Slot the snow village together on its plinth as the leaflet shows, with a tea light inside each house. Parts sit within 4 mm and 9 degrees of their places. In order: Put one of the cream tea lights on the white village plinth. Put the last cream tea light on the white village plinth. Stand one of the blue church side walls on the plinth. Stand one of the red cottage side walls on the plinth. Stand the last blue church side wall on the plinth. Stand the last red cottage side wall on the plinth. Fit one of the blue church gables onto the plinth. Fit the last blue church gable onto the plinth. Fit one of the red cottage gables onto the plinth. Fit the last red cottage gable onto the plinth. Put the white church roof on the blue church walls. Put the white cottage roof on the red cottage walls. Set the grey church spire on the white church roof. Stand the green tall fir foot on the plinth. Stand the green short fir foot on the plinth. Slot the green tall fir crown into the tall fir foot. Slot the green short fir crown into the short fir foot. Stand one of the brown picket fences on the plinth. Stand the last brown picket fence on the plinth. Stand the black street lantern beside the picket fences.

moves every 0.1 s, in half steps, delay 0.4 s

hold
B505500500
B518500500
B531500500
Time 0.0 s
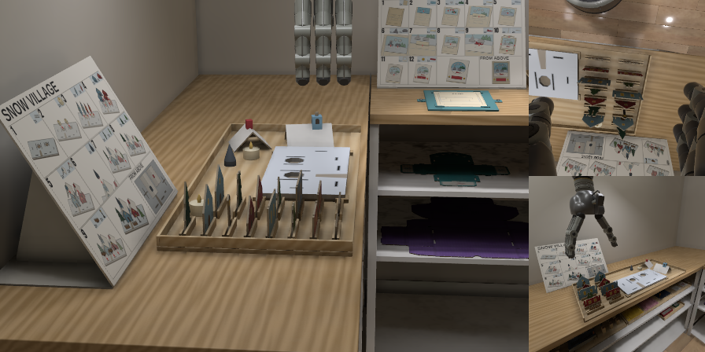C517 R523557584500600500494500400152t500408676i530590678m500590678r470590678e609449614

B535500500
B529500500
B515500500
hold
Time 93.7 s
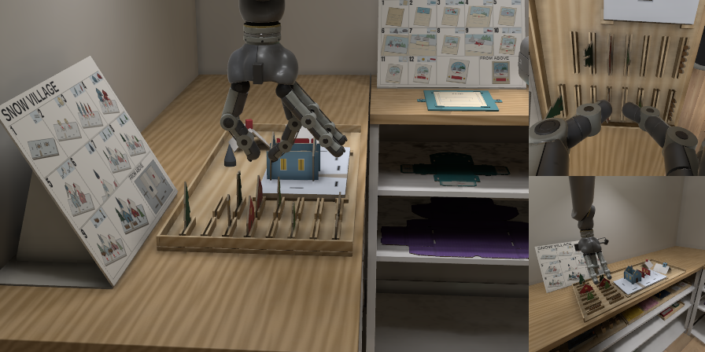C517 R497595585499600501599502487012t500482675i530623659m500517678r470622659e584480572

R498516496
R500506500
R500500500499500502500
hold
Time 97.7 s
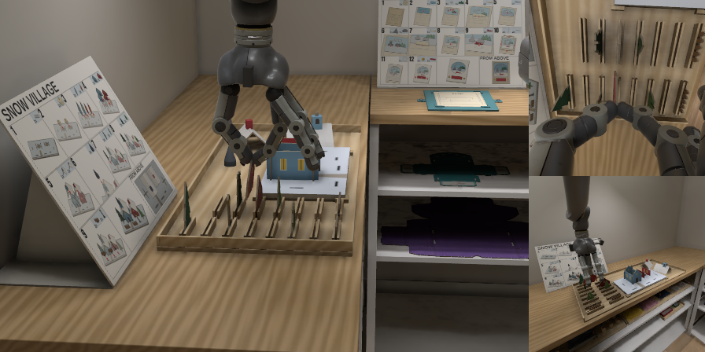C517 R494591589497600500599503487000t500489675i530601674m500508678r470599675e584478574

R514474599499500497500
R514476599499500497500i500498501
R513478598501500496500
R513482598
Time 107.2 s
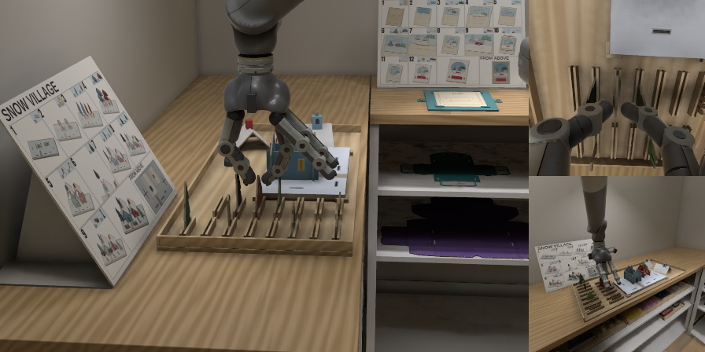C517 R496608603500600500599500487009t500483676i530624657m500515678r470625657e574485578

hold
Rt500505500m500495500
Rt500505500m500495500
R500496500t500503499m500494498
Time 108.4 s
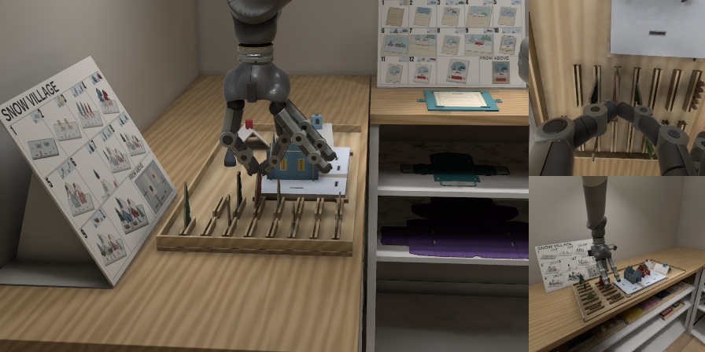C517 R496601604500600500599500488000t500490675i530618663m500509677r470614666e577480580

R534478596501500496500i500495503r500497502
R536486597501500496500i500495503r500497502
R536490597499500497500i500499500
R536494597499500497500i500499501r500499500
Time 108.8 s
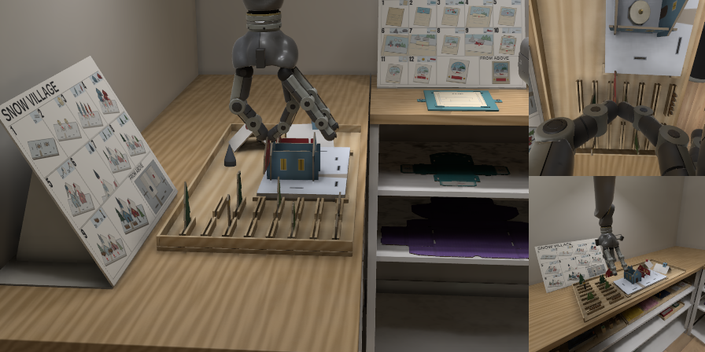C517 R502590619502600500599498488000t500490675i530608670m500509677r470607671e580472586

R536496597501500496500i500498501
R535498594501500496500i500498501r500500499e481502535
R534504589501500496500i500501499r500497502
R531512579i500499500r500495503
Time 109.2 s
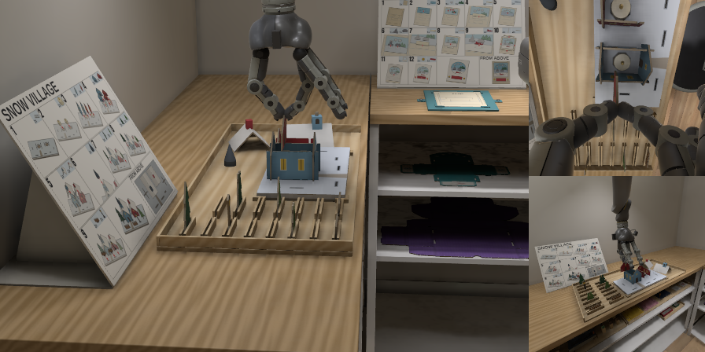C517 R510587640504600499599496488000t500490675i530604672m500509677r470603673e578468595

R523520562499500497500
R515524542i500497501r500498500
R506524519i500496502m500459472
R504518505i500496502r500499500
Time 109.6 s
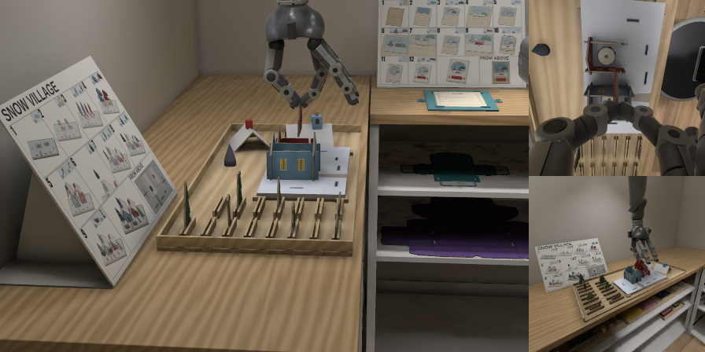C517 R517588660507600499599493488000t500490675i530603673m500509677r470602673e574468604

R500508500i500496502r500496502
hold
R500500500
hold
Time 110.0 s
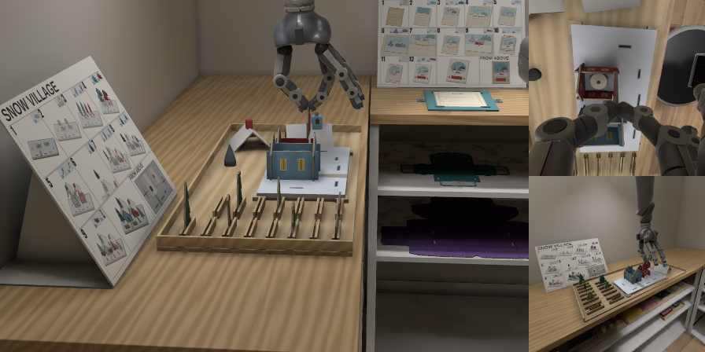C517 R520593668508600498599492488000t500490675i530599675m500509677r470598675e570471607

R500502500
R500506500
R500510500
R500512500
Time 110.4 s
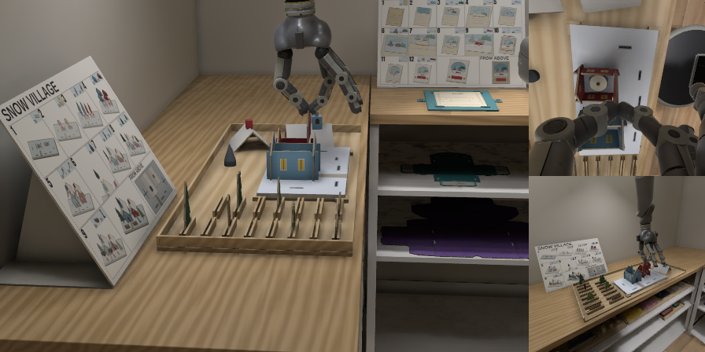C517 R520594668508600499599492488000t500490675i530596676m500509677r470595677e570471607

R500514500
R500516500
R500516500500502500500
R500516500
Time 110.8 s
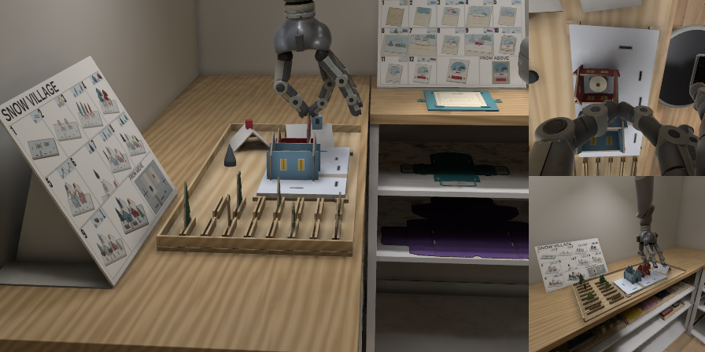C517 R520596668508600499599492488000t500490675i530596676m500509677r470595677e569472607

R500516500
R500514500
R500516500
R500522500
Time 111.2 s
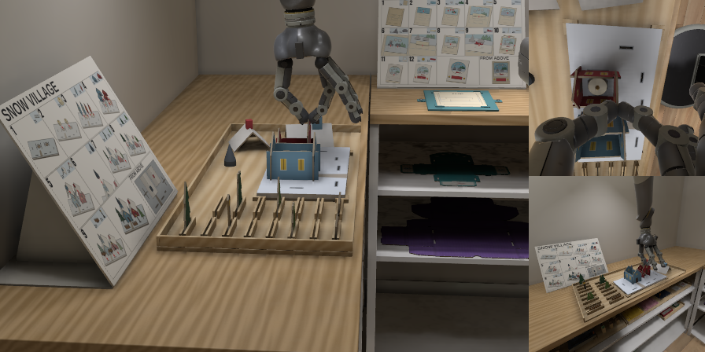C517 R520599668508600499599492487000t500490675i530596676m500509677r470595677e568474607

R500524500
R500518500
R500508500
R500502500
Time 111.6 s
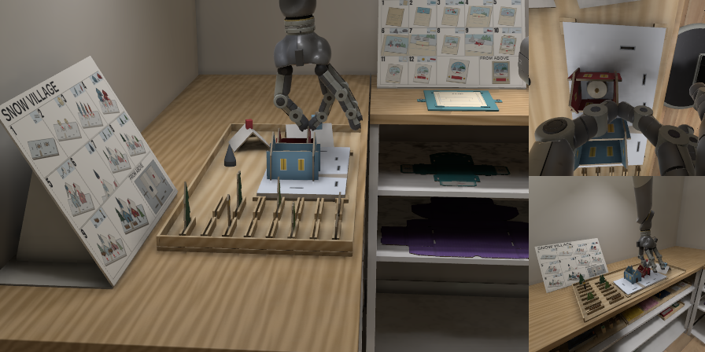C517 R520603668508600499599492487000t500490675i530596676m500509677r470595677e566476607

hold
hold
Rt500516492i500499500m500473486
Rt500503499i500499500m500495498
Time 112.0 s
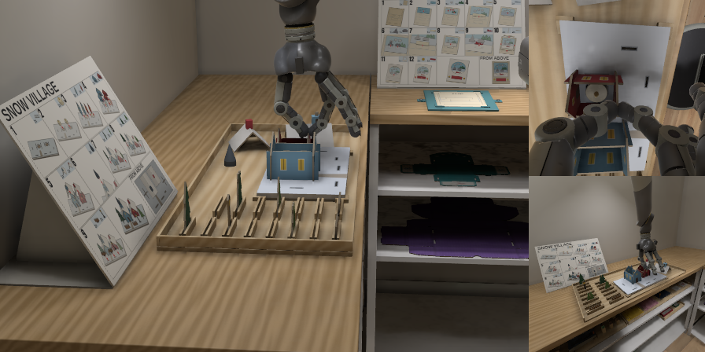C517 R520605668508600499599492487000t500490675i530596676m500509677r470595677e565477608

Rt500499500i500501500m500501500
Rt500498500i500501500m500502500
Rt500496500m500502500
Rt500494500i500505497m500504500r500506497
Rt500493501i500515491m500505500r500517491
Rt500496501i500520487r500517491
Rr500516490
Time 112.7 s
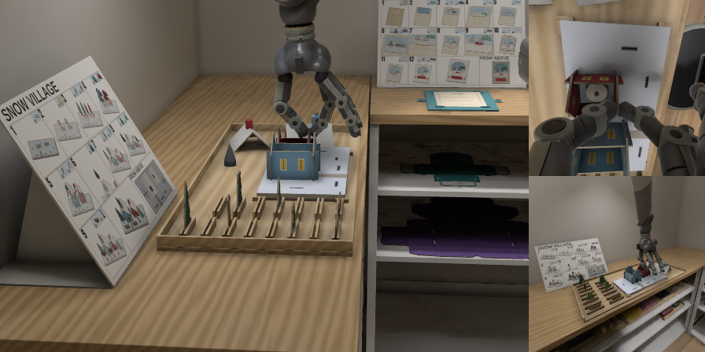C517 R520606668508600499599492487001t500488675i530597676m500512678r470595677e565477608

Rt500499500i500513490r500512491
R500498500i500509493r500510492
Rr500509493
Ri500504497r500506495
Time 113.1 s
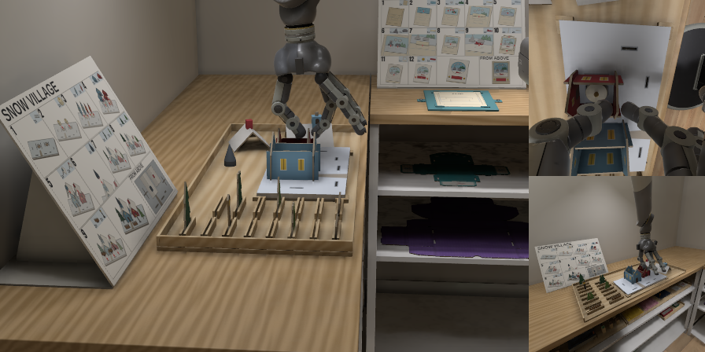C517 R520606668508600499599492487011t500482676i530612667m500516678r470610669e565477608

hold
Ri500502499
hold
hold
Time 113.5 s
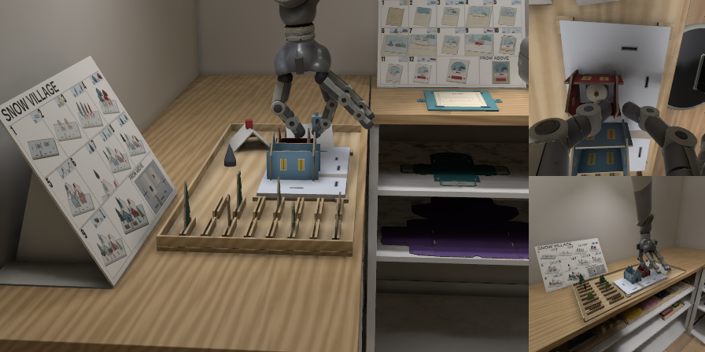C517 R520605668508600499599492487012t500481676i530622659m500517678r470623659e565477608

R500488500500504500500t500493500m500507500
R501474503500512500500t500489500m500511500
R502462511500522500500
R502454518499532502500
R504454529499536502500
R507462539500538500500
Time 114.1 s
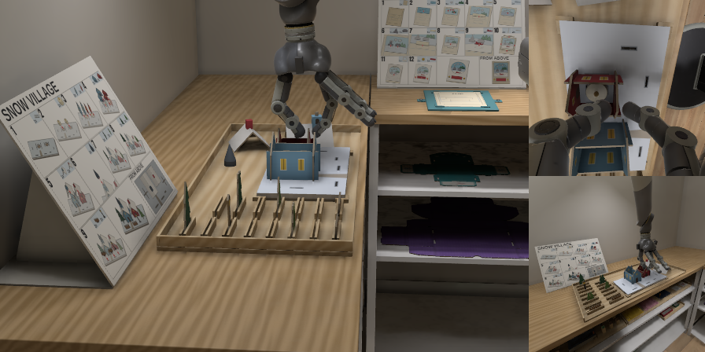C517 R520604668508600499599492485018t500479676i530625657m500520678r470624657e566476607

R506470548500538500500
R507478551500538500500
R509482554500538500500
R509486557500536500500
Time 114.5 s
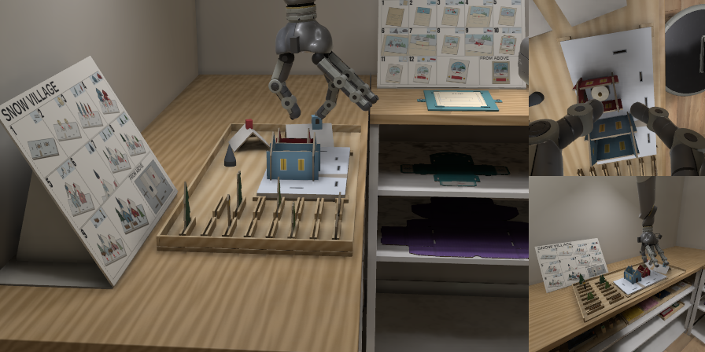C517 R521594673506600497592493461034t500471676i530625657m500528678r470624657e568472610

R508492556500536500500
R508496556500538500500
R508496556500538500500
R509500557500538500500
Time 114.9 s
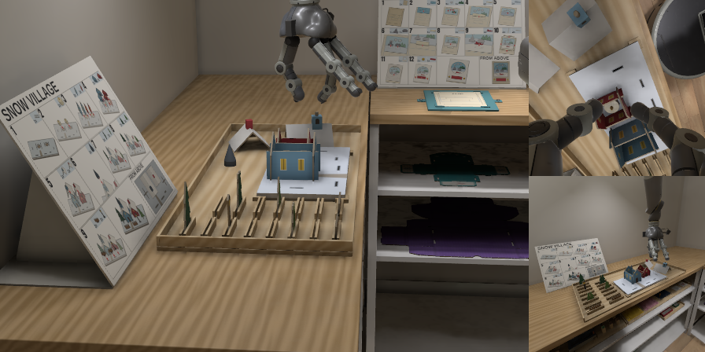C517 R523589684505600495577493436034t500470676i530625657m500528678r470624657e567473617

R509504557503536499500
R509510554502536501500
R507520551500538500500
R507528546500538500500
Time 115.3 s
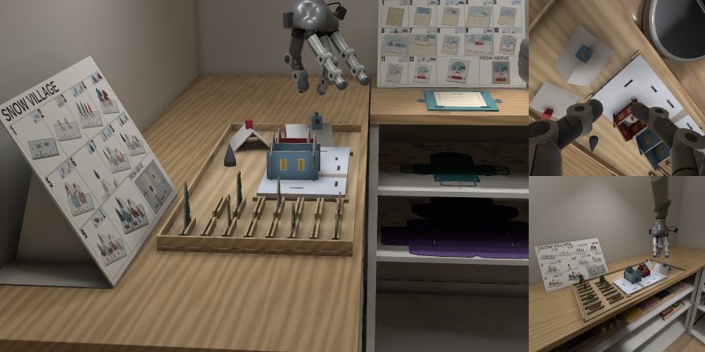C517 R524588697504600494555493417034t500470676i530625657m500528678r470624657e564475625

R505538535502536501500
R504544522502534501500
R502538511502524501500
R499528504500514500500
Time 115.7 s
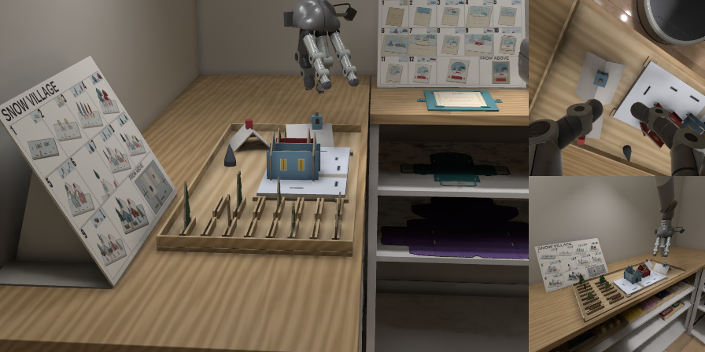C517 R526592709502600493529493404034t500470676i530625657m500528678r470624657e560480633

R502514501
hold
hold
hold
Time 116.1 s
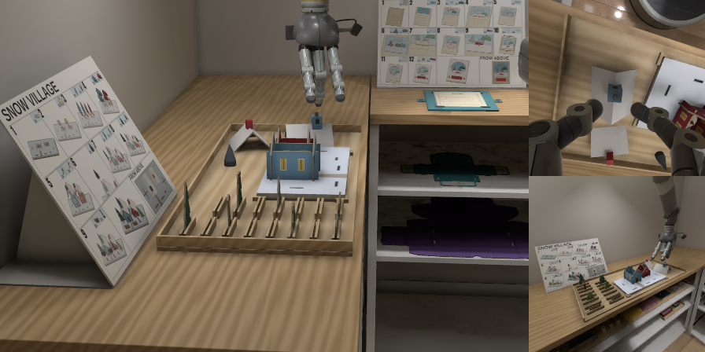C517 R527600713500600494507494400034t500470676i530625657m500528678r470624657e557485636

R500506500
R500512500
R500520500
R500526500
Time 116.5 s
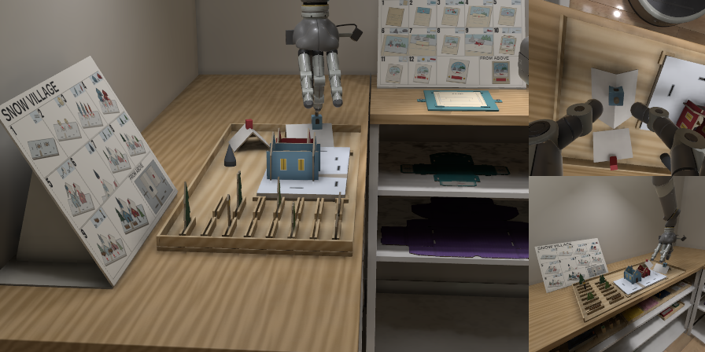C517 R527601713500600493506493400034t500470676i530625657m500528678r470624657e557486636

R500528500
R500524500
R500518500
R500512500
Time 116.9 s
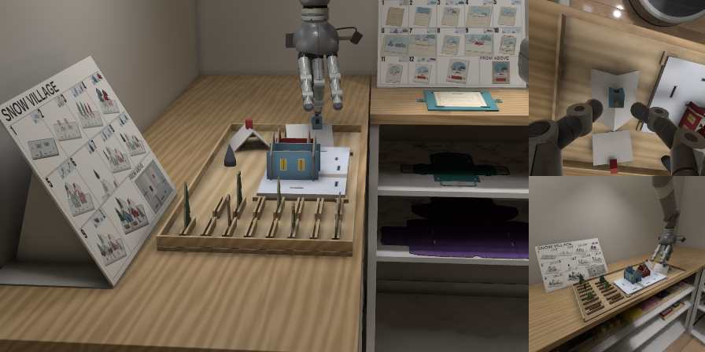C517 R527604713501600493506493400034t500470676i530625657m500528678r470624657e556488637

R500506500
hold
hold
Rt500504500m500496500
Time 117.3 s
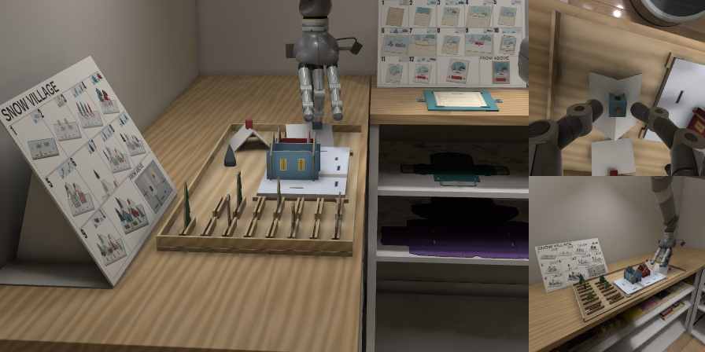C517 R527609713501600493506493400034t500470676i530625657m500528678r470624657e555490638

Rm500495500
Rt500505500m500495500
Rt500504500m500495500
Rt500504500m500495500
Rt500504500m500495500
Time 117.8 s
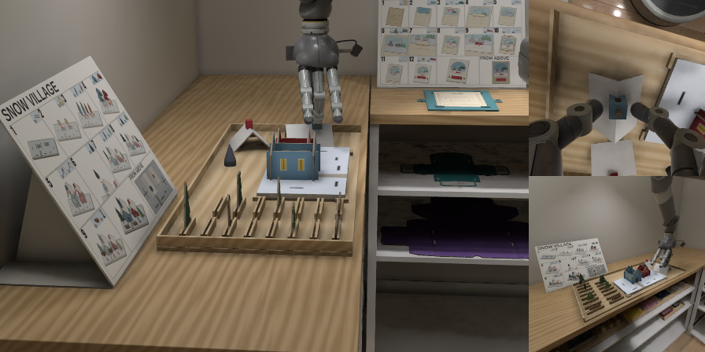C517 R527610713501600493506493400031t500472676i530625657m500526678r470624657e555490638

Rt500504500m500495500
Rt500504499m500493498
Rt500515494i500497503m500476489r500497503
Rt500525489i500493506m500462479r500493506
